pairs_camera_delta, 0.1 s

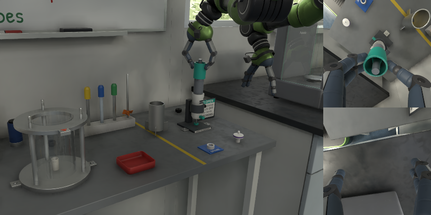R 380 -79 1237, -3 95 30, -49 -28 83, 126, tips 0 -75 146, 12 74 147, -12 74 147. L 135 -152 1131, 3 96 29, -95 -7 32, 33, tips 0 25 143, 12 -26 146, -12 -26 146. Base. Camera 436, 3 -95 -31

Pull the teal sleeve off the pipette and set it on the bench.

R: position x=+0 y=+0 z=+0 | L: position x=+1 y=-46 z=-15 rotation rx=-0.1 ry=+0.0 rz=+0.0 grip=-15 thumb thumb_x=+0 thumb_y=-39 thumb_z=-22 index index_x=+0 index_y=+35 index_z=-15 middle middle_x=+0 middle_y=+35 middle_z=-15 | base forward=+0 left=+0 turn_left=+0.0
